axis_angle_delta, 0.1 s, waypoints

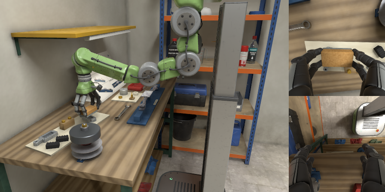R 137 -518 83, 0 0 -100, 0 100 0, 126, tips 18 -74 147, 18 74 147, -18 74 147, -18 -74 147. L 516 270 87, -1 0 -100, 20 98 -1, 72, tips 18 45 146, 18 -43 146, -18 -43 146, -18 45 146. Base. Camera 12 1120 505, 24 -91 -35, -97 -25 -1

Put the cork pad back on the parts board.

right position: -0.1 -0.1 0.1; rotation: -0.50 0.85 -0.12 0.2; index: 0.0 0.0 0.0; middle: 0.0 0.0 0.0
left position: 2.9 4.9 -1.0; rotation: 0.43 -0.66 -0.62 0.8; gripper: 5.7; thumb: 0.0 -5.1 -1.9; index: 0.0 6.8 -3.7; middle: 0.0 6.8 -3.7; ring: 0.0 -7.0 -3.7
base: 0.0 0.0 0.0
